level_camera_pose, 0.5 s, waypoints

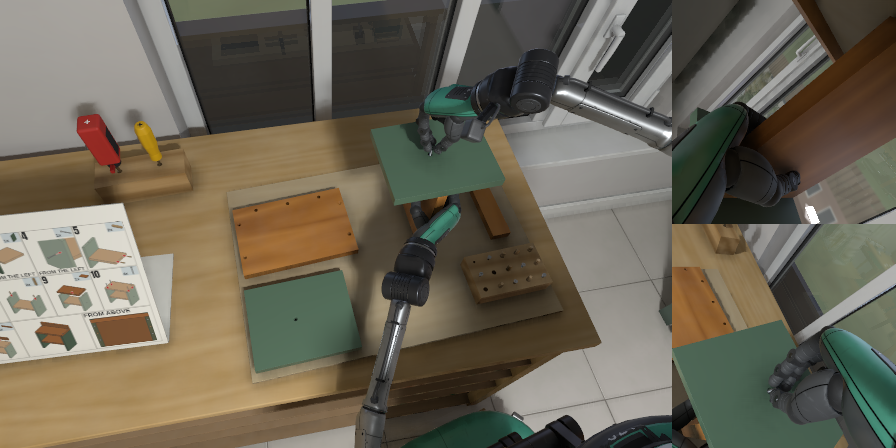R 174 618 518, 0 100 -1, -74 1 68, 1, tips 15 38 124, 23 52 126, 7 55 125, -9 40 65, -22 39 58. L 178 730 509, -24 -6 97, -97 -1 -24, 14, tips 15 -31 124, 21 -60 126, 4 -61 125, -12 -60 122, -28 -59 110. Base. Camera 880, 1 87 50, 100 -1 0
R544655379500600499426501568001t500500500i500500500m500500500r500500500l500500500 L544683377476494597403499476014t500500500i500500500m500500500r500500500l500500500 B500500500

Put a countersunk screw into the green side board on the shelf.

R543656380500600499426501567006t500498500i500503500m500503500 L544683377477494597403499477001t501488497i499506498m500502499r500501500l501503499
